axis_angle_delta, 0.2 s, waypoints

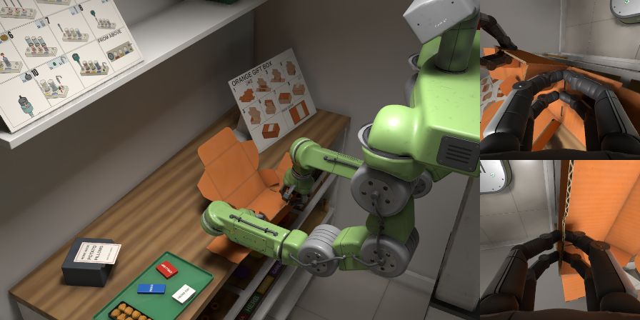R 415 -168 914, 22 -28 -93, 97 -1 23, 0, tips 19 -4 145, 18 8 146, -18 6 146, -18 -6 145. L 467 -10 887, -11 -73 -67, 0 67 -74, 0, tips 19 9 146, 18 -2 145, -18 -8 145, -18 6 145. Base. Camera -57 1054 1961, 40 -72 -57, -88 -48 0

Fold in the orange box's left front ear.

right position: 0.0 0.1 0.0; rotation: 0.72 -0.02 0.70 0.6; thumb: 0.0 2.6 -1.7; index: 0.0 -4.1 -3.1; middle: 0.0 -3.8 -2.8; ring: 0.0 3.8 -2.9
left position: -0.4 -3.3 -0.1; rotation: -0.08 -0.69 0.72 2.2; thumb: 0.0 -0.3 -0.1; index: 0.0 0.1 0.0; middle: 0.0 0.2 0.0; ring: 0.0 -0.2 -0.1
base: 0.0 0.0 0.0
